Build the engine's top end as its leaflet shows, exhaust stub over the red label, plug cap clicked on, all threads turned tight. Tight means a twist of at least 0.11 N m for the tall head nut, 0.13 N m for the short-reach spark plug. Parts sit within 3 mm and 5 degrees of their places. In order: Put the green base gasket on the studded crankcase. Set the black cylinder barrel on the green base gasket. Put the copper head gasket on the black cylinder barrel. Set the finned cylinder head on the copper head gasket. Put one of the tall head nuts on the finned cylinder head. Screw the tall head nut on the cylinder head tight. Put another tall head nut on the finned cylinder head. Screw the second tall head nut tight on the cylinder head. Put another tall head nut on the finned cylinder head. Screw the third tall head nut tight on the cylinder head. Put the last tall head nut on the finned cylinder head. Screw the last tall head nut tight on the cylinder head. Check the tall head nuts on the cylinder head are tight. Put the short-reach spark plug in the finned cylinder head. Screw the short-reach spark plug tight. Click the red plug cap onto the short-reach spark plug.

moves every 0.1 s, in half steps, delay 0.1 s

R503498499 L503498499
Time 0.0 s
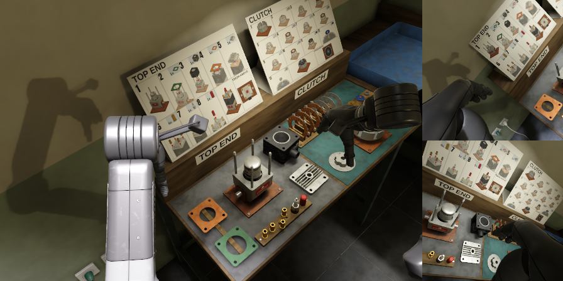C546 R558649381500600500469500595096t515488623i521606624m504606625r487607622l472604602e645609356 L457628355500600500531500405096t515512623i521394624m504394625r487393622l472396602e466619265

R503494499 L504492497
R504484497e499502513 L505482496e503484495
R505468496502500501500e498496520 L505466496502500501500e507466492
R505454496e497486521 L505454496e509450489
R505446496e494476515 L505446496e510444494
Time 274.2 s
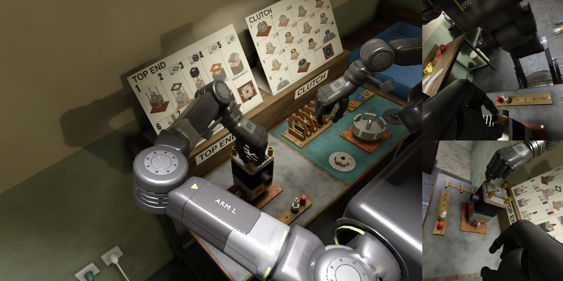C546 R569673428500600500401500485013t515527624i515567625m506543574r490540566l478540559e669620425 L509675395499600499404499527007t516469624i517437625m506456567r490458558l478459553e461613335

L500498497503372500500i499499500m500500502r500500503l500500503
L500496497503382500500m500500502r500500502l500500502e497422432
L502494497503396500500r500500502
L501496498501412498500m500500502r500500502e547382486
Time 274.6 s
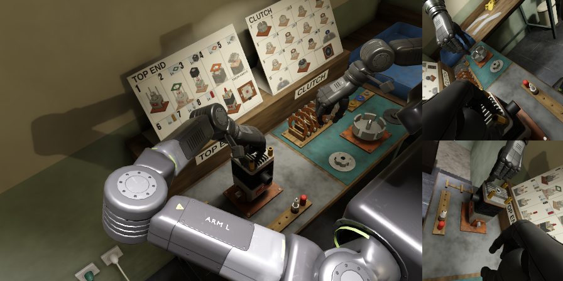C546 R569673428500600500401500485013t515527624i515567625m506543574r490540566l478540559e670620425 L508675395499600499415499448008t515470624i515436625m507458571r490459563l478460557e456604318

L502498497501438498500m500499502r500500502l501500501
L501498498501460498500
L500498497500474500500r500501501
L498498499500478500500l500501501
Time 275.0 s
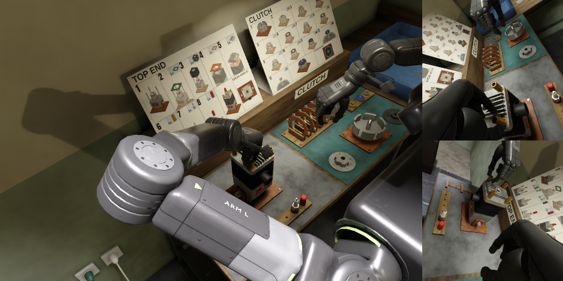C546 R569673428500600500401500485013t515527624i515567625m506543574r490540566l478540559e669620425 L509675395500600500446500416009t515470624i515436625m507457574r490459565l478460559e465585317

L497498498500478500500r500501501
L497498498502478501500e551450519
L498498496500478500500e539464515
L501498496500478500500e522480507
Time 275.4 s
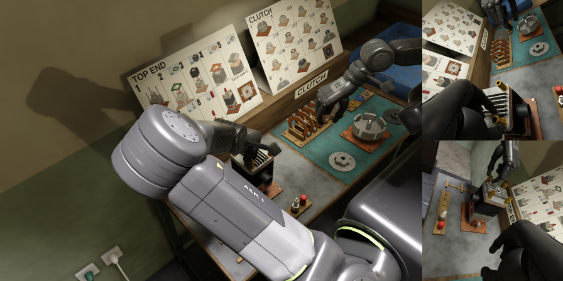C546 R569673428500600500401500485013t515527624i515567625m506543574r490540566l478540559e669620425 L508675395500600500459500409009t515470624i515436625m507457574r490460566l478461559e474575320

L500498497498476499500l501500500
L500498497500476500500e487510495
L498498499500476500500
L498500499500456500500
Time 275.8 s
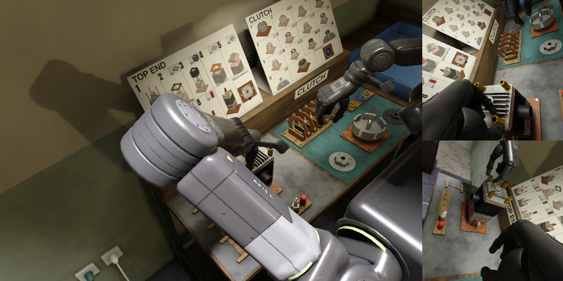C546 R569673428500600500401500485013t515527624i515567625m506543574r490540566l478540559e669620425 L509675395500600499473499404009t515470624i515436625m507457574r490460566l479461560e476573321

L497500498500430500500
L498498499502406501500e486534527
L498496499502388501500
L501498498502376501500e562488586
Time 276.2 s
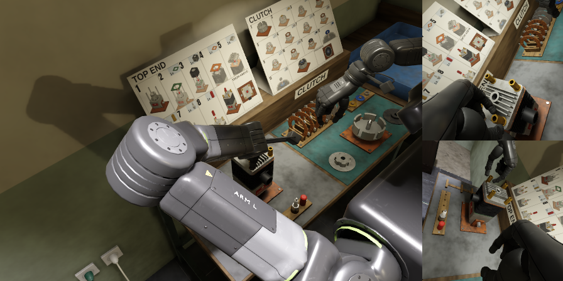C546 R569673428500600500401500485013t515527624i515567625m506543574r490540566l478540559e669620425 L508675395500600499512499401009t515470624i515436625m507457574r490460566l479461560e469582321

L501498498500370500500e566498595
L501498498500368500500e539546596
L498500496500368500500e520576592
L496502492497368500500
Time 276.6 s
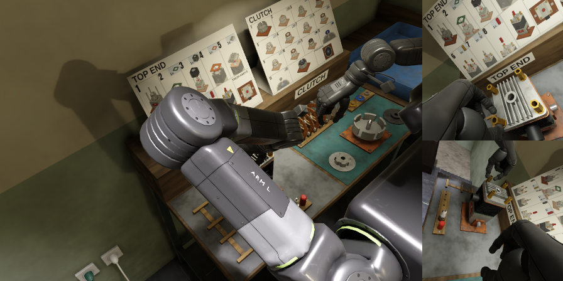C546 R570673428500600500401500485013t515527624i515567625m506543574r490540566l478540559e669620425 L509674396500600501580500440009t515470624i515436625m507457574r490460566l479461560e478583337

L498500493497368500500
L504500495497380500500e552518556
L505500497497420500500
L502498497500464500500
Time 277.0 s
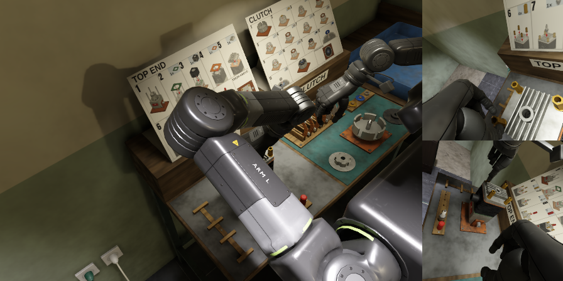C546 R569673428500600500401500485013t515527624i515567625m506543574r490540566l478540559e669620425 L508675395500600500598500520009t515470624i515436625m507457574r490460566l479461560e484593350

hold
L497498495
hold
hold
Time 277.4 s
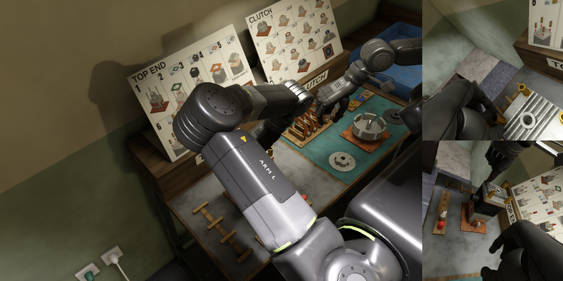C546 R569673428500600500401500485013t515527624i515567625m506543574r490540566l478540559e669620425 L509675395500600500594500535009t515470624i515436625m507457574r490460566l479461560e486593352

Lt500498500i500503500
L500500497500502500500t499496500i500504500
L500500497500504500500i500504500
L498500496500506500500t500496500i501505500
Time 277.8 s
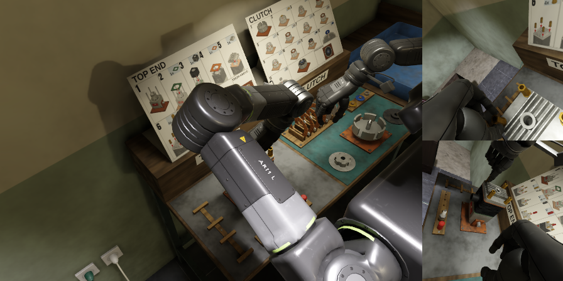C546 R569673428500600500401500485013t515527624i515567625m506543574r490540566l478540559e669620425 L509675395500600500594500535006t515469624i515438625m507457574r490460566l479461560e486593352

L500498497500510500500t500496500i500505500
L500498497500518500500t500501500i500505500
L500498497500534500500t501495498i501505498r500500499
L498498496500552500500t501488496i502511495m500500497r500500497l500500498e488484480
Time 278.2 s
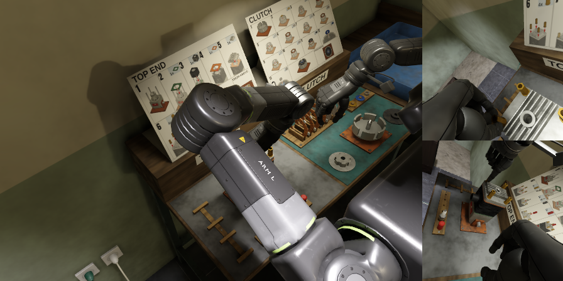C546 R569673428500600500401500485013t515527624i515567625m506543574r490540566l478540559e669620425 L509675395500600500596500528003t515466625i516441626m507457574r490460566l479461560e485593351

L500498497500580500500t501483494i503516493l501500497
L498498499500604500500m500500497r500500497
L498496499501620498500m500500497r500500497l501499497e443484433
L498496496501622498500m500500497r500500497
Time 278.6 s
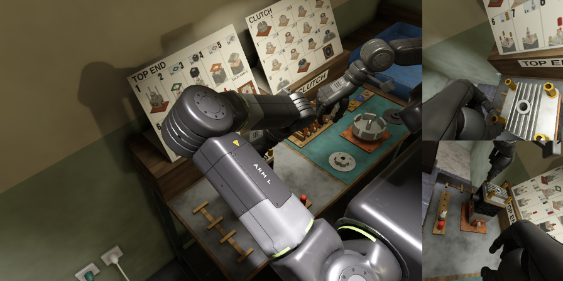C546 R569673428500600500401500485013t515527624i515567625m506543574r490540566l478540559e669620425 L508675395500600500598500482001t515465624i516442625m507457571r490460563l479461557e481590346

L498496496501622498500m500500497r500500497l500500498e432496409
L500498497500622500500m500500497r500500497l500500498
L500498497500622500500e437516402
L500498497502620501500m500500497r500499497l500499498
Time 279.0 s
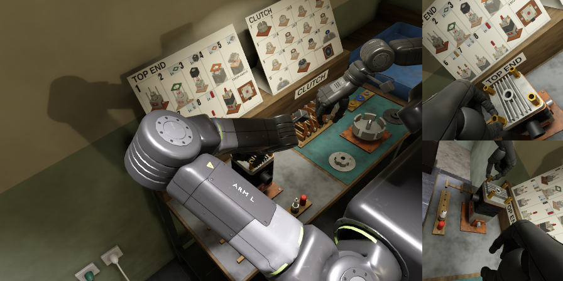C546 R569673428500600500401500485013t515527624i515567625m506543574r490540566l478540559e669620425 L508675395500600499556499417001t515465624i516442625m507457567r490460560l479460554e468589330

L498496496501600498500e469506433
L498498496501578498500e494484462
L500498497500564497500m500499498r500499499l500499499
L498498499500560500500
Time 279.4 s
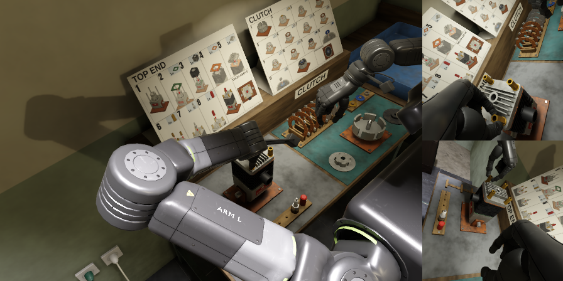C546 R569673428500600500401500485013t515527624i515567625m506543574r490540566l478540559e670620425 L508675395500600500492499400000t515464624i516442625m507456565r490459557l479460552e461590317

L498498499500556500500e490514490
L498496499501554498500m500499499r499499499e467558484
L498498499501554498500e451596482
L497496498500556500500e454604487
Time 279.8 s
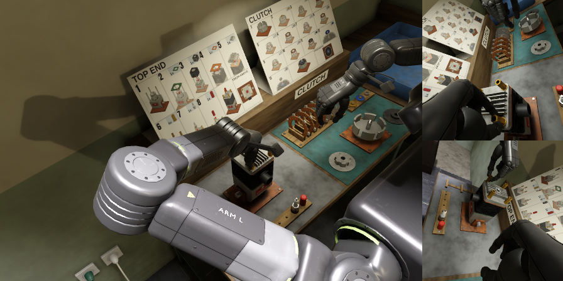C546 R569673428500600500401500485013t515527624i515567625m506543574r490540566l478540559e669620425 L509675395500600500456500410001t515465624i516442625m507455563r490458556l478459551e460592314

L498498499500566500500e465616503
L498498499500582500500e478616521
L498498499500598500500
L498498499500610500500
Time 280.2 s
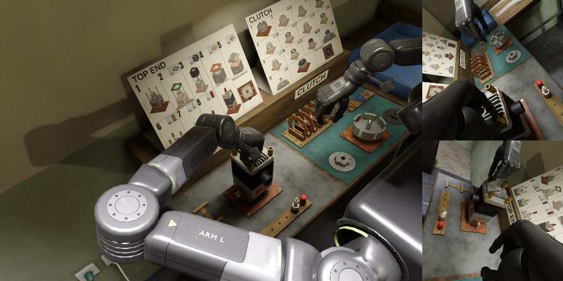C546 R569673428500600500401500485013t515527624i515567625m506543574r490540566l478540559e669620425 L508675395500600499423500436001t515464624i516442625m507455563r490458556l478459551e453613314

L500498497500618500500
L500498497500624500500e542524596
L500498497500624500500
L500498497502626501500e559496597
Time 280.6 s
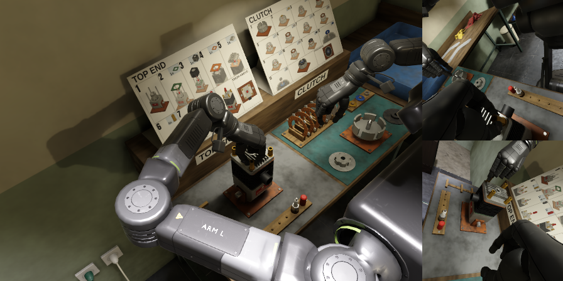C546 R569673428500600500401500485013t515527624i515567625m506543574r490540566l478540559e669620425 L508675395500600500400500504001t515464624i516442625m507455563r490458556l478459551e457624328

L500498497502624501500e564490593
L500498497500624503500e567482586
L500498497500624503500e568468576
L500498497500624503500e566448562
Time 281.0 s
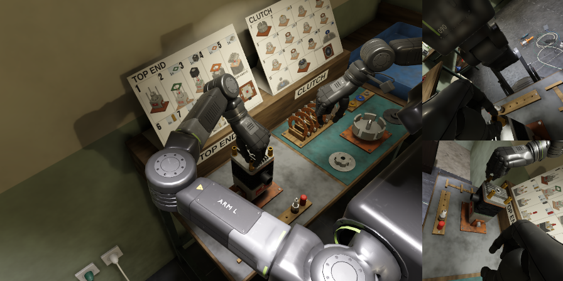C546 R569673428500600500401500485013t515527624i515567625m506543574r490540566l478540559e669620425 L509675395501600500434500575001t515464624i516442625m507455563r490458556l478459551e468623345

L500496497500618503500e557444544
L498496496500598503500
L498498496500572503500
L497498498502542501500e512486507
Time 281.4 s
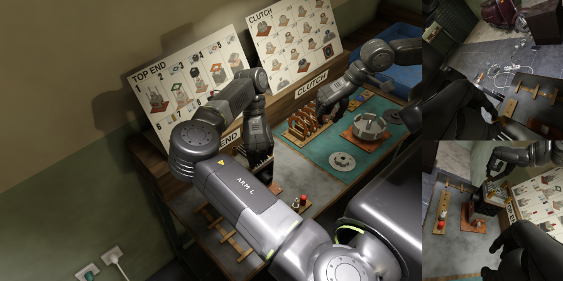C546 R569673428500600500401500485013t515527624i515567625m506543574r490540566l478540559e669620425 L509675395501600500502500600001t516465624i516442625m507455563r490458556l478459551e478615354

hold
hold
hold
hold
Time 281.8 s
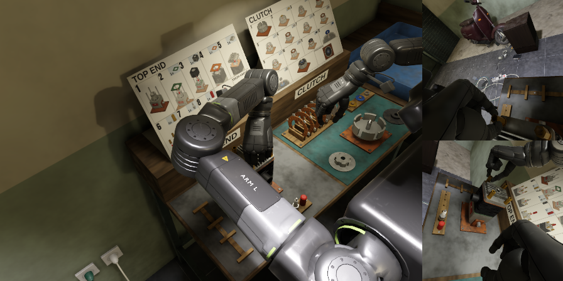C546 R569673428500600500401500485013t515527624i515567625m506543574r490540566l478540559e669620425 L509675395501600500520500598001t515464624i516442625m507455563r490458556l478459551e479613355

hold
L498496496
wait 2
L498496496500498500500t502490497i502511496r500499500
L498496496500494500500t500497499i500503499r500499500
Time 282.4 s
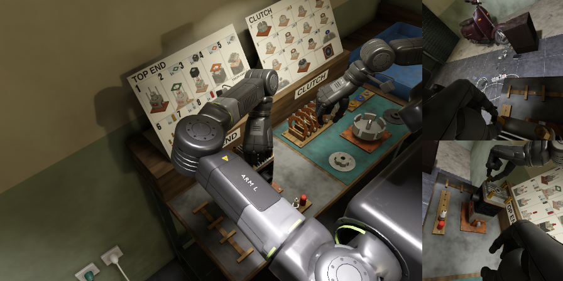C546 R569673428500600500401500485013t515527624i515567625m506543574r490540566l478540559e669620425 L509675395500600500520500598001t515465624i516442625m507455563r490458556l478459551e479613355

L498496496500480500500t500501500i500499500r500501500
L500496497500462500500t500501500i500499500r500501500
L500496497500426500500t501501500i500498500
L500498497500394500500t501502500i500497500e467510471
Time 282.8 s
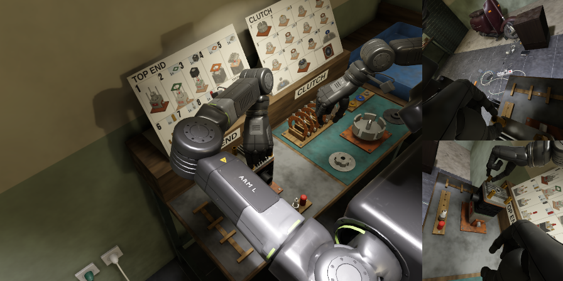C546 R569673428500600500401500485013t515527624i515567625m506543574r490540566l478540559e669620425 L508675395500600500503500600004t514467624i516440625m507455563r490458556l478459551e478614354

L501500496500374500500
L501498496500370500500e443500440
L501498496501370498500
L500496497501368498500t500501500i499499500m500501505r500501504l500501501e433492410
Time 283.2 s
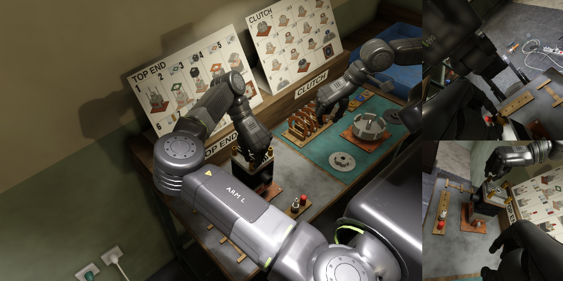C546 R569673428500600500401500485013t515527624i515567625m506543574r490540566l478540559e669620425 L509675395499600500431500572008t515469624i516438625m507455562r490458556l478459551e470616347

L502498497501370498500m500501504l501502505
L502496497500368500500t500502500i499499500m499501507r500501507l500501504e448472398
L502498497502368501500m499500503l500501503
L501498498503372500500m500502505r500500504l500500502e476438410
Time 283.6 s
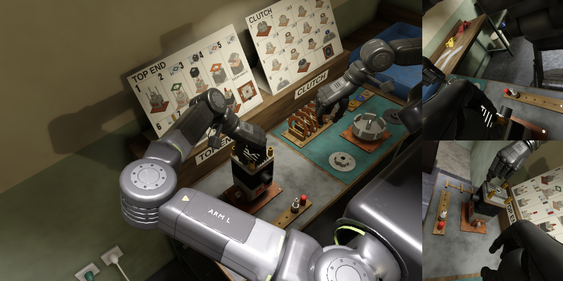C546 R569673428500600500401500485013t515527624i515567625m506543574r490540566l478540559e669620425 L509675395499600499400499495009t515470624i515436625m506456568r490460562l478460555e459614329

L502498497504386498500m500501504
L501496496504400498500r500500502l501500502e516406454
L502498497501414498500
L501498498500436500500m500499502l500500502
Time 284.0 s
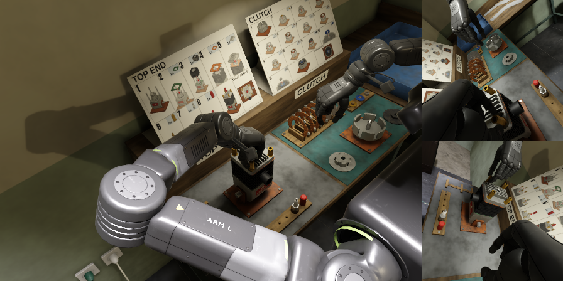C546 R569673428500600500401500485013t515527624i515567625m506543574r490540566l478540559e669620425 L509675395500600500428500430009t515471624i515436625m506457573r490460565l478461558e456601316

L501498498500458500500l500500502
L500498497500472500500
L500498497500478500500e549438518
L498498496500478500500
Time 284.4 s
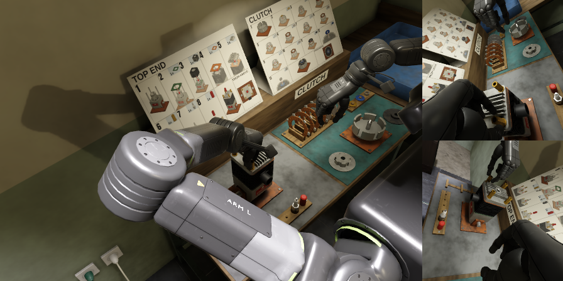C546 R569673428500600500401500485013t515527624i515567625m506543574r490540566l478540559e669620425 L509675395500600500451500413009t515471624i515436625m506457574r490460566l478461560e465585317

L498498499502476501500e560438524
L500498497500478500500e548456517
L500498497500478500500e530476511
L498500496498478499500
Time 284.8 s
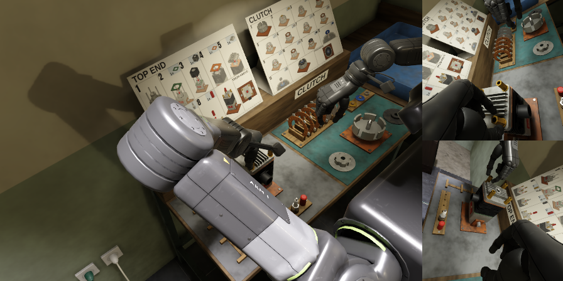C546 R569673428500600500401500485013t515527624i515567625m506543574r490540566l478540559e669620425 L509675395500600500463500407009t515471624i515436625m506457574r490460566l478461560e475574321

L500498497500476500500
L498498499500476500500
L498498499500458500500
L498498499500432500500e469540507
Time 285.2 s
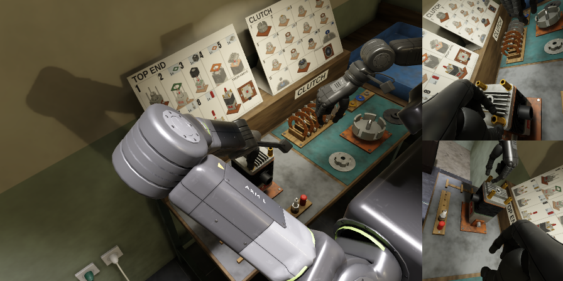C546 R569673428500600500401500485013t515527624i515567625m506543574r490540566l478540559e669620425 L509675395500600499478499402009t515471624i515436625m506457574r490460566l478461560e473576320

L498496499502408501500
L500496500502390501500e526506561
L500498500500378500500e556490584
L500500500500370500500e567496596
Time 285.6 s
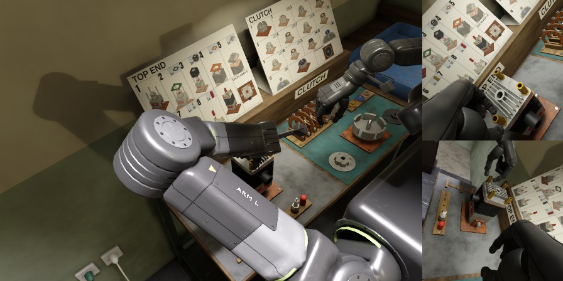C546 R569673428500600500401500485013t515527624i515567625m506543574r490540566l478540559e669620425 L509675395500600500538500407009t515471624i515436625m506457574r490460566l478461560e470582324

L498500499502368501500e539542596
L498500496500368500500e528564591
L496500492498368499500
L498500493497366500500
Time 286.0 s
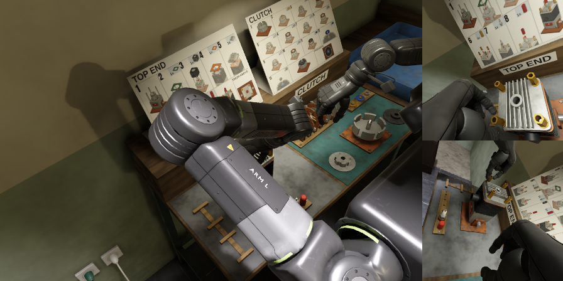C546 R570673428500600500401500485013t515527624i515567625m506543574r490540566l478540559e669620425 L509675395500600501594500467009t515471624i515436625m506457574r490460566l478461560e478587341

L499500494497376500500e553520559
L502500497497416500500
L501498496500462500500
L499500494
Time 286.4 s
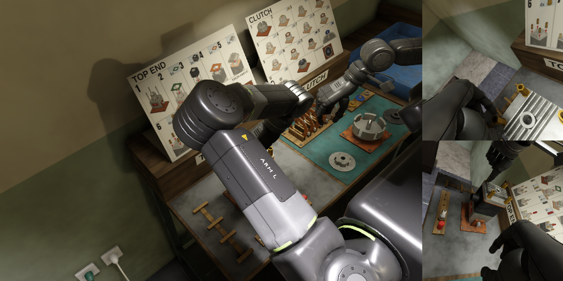C546 R569673428500600500401500485013t515527624i515567625m506543574r490540566l478540559e669620425 L509675395500600500594500534009t515471624i515436625m506457574r490460566l478461560e486591352

hold
hold
hold
hold
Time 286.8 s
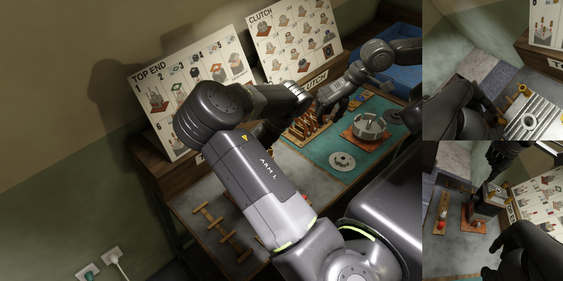C546 R569673428500600500401500485013t515527624i515567625m506543574r490540566l478540559e669620425 L508675395500600500594500535009t515471624i515436625m506457574r490460566l478461560e486592352

L503500500
hold
hold
hold
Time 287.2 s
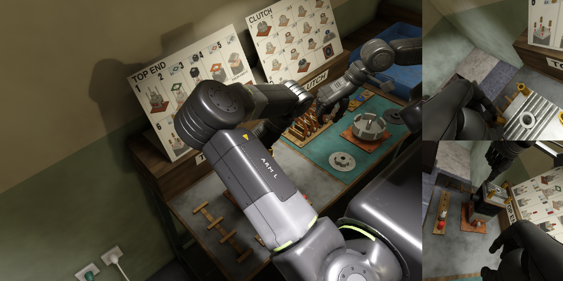C546 R569673428500600500401500485013t515527624i515567625m506543574r490540566l478540559e669620425 L509675395500600500594500535009t515471624i515436625m506457574r490460566l478461560e487592352

Lt500498500i500503500
Lt500496500i501505500
L500498497500502500500i501505500
L500498497500506500500t500497500i501505500
L500498497500510500500t500497501i500501500
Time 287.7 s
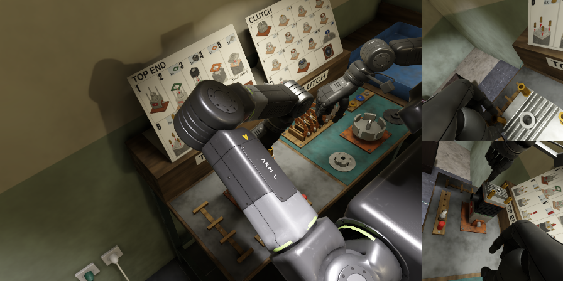C546 R569673428500600500401500485013t515527624i515567625m506543574r490540566l478540559e669620425 L509675395500600500594500535004t515467624i516440626m506456574r490460566l478461560e487592352

L500498497500518500500t500497501
L500500497500532500500t500501500i500502499e497488490
L500500497500552500500t500495498i501509498m500500499r500500499l501500499
L500500497500580500500t501488495i502516495m500500497r500500497l501500497
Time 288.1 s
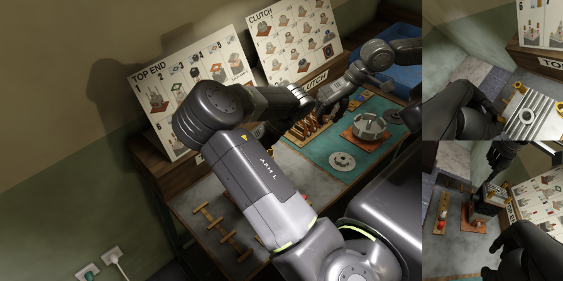C546 R569673428500600500401500485013t515527624i515567625m506543574r490540566l478540559e669620425 L509675395500600500598500520003t515466625i516440626m506456574r490460566l478461560e486591351

L500498497501606498500t501483494i503519493e443504450
L500498497501618498500m500500497r500500497l501500497
L500498497501622498500i503518493m500500497r500500497l501500498
L500496497500622500500m500500497l500500498
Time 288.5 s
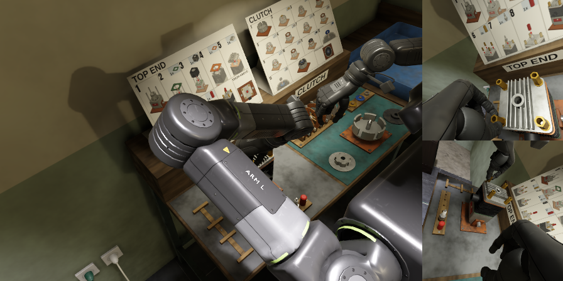C546 R569673428500600500401500485013t515527624i515567625m506543574r490540566l478540559e669620425 L508675395500600500589500455001t515465624i516442626m506456571r490460563l479461556e477590342

L500498497500624500500m500500497r500500497l500500498e428512403
L501498496500624500500
L501498496501620498500m500500497r500499497l500499498e450512408
L500498497501600498500
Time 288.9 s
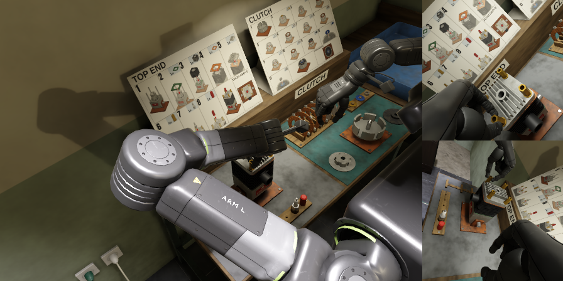C546 R569673428500600500401500485013t515527624i515567625m506543574r490540566l478540559e669620425 L509675395500600499529499404001t515465624i516442626m507456568r490460559l479460554e464592325

L500498497501582498500t502484494m500500497r500499498l500499498
L500498497501570498500e497488475
L500498497501566498500m500499497r500499499e497496485
L498496499500562500500l500499499e483530486
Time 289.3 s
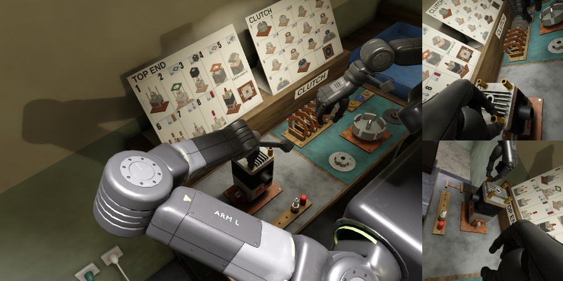C546 R569673428500600500401500485013t515527624i515567625m506543574r490540566l478540559e670620425 L509676395500600500475500403001t514465624i516442626m507456564r490459557l478459552e460593315

L498498499500560500500e464574484
L498498499500562500500t503483494r499499499e462600493
L500498497501568498500e466612498
L500498497500580500500e478620516
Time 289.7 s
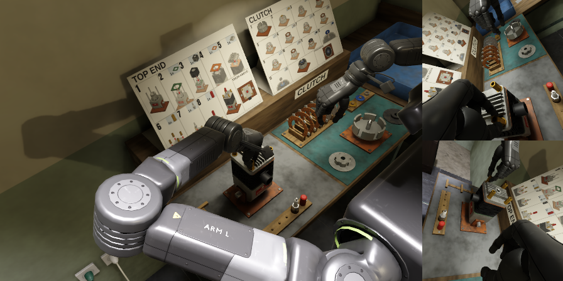C546 R569673428500600500401500485013t515527624i515567625m506543574r490540566l478540559e669620425 L509675395500600499440499420002t515465624i516443625m507455563r490458556l478458551e455603313

L500498497500592500500
L500498497500606500500
L500498497503616500500
L500498497503624500500
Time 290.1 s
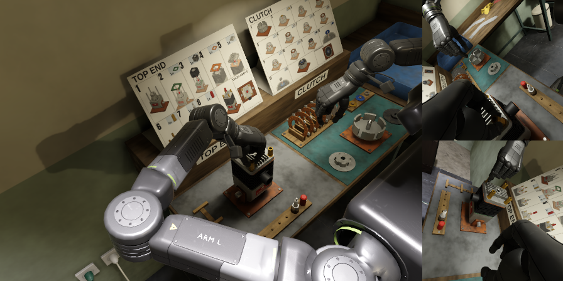C546 R569673428500600500401500485013t515527624i515567625m506543574r490540566l478540559e670620425 L509676395500600499405500469002t515465624i516443625m507455563r490458556l478458551e453621319

L500498497500624500500e549518599
L500498497499624502500e558496598
L498498499500624503500e563486595
L500498497502624501500e565486586
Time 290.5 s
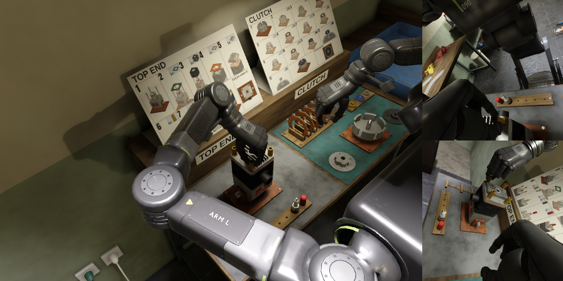C546 R569673428500600500401500485013t515527624i515567625m506543574r490540566l478540559e669620425 L509676395501600500411501546002t516465624i516443625m507455563r490458556l478458551e461626336

L501498498502624501500e566470577
L500498497500626503500e566444565
L500496500502622504500e565424553
L498498499502606504500t499483494r500499499e551434535
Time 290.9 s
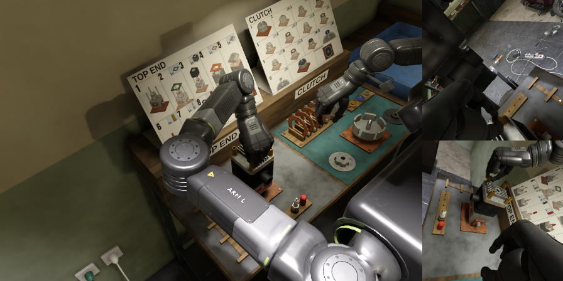C546 R569673428500600500401500485013t515527624i515567625m506543574r490540566l478540559e669620425 L509676395501600500471501596002t517465624i516443625m507455563r490458556l478458551e472621350

L498496499500584503500
L498498499500552503500
hold
hold
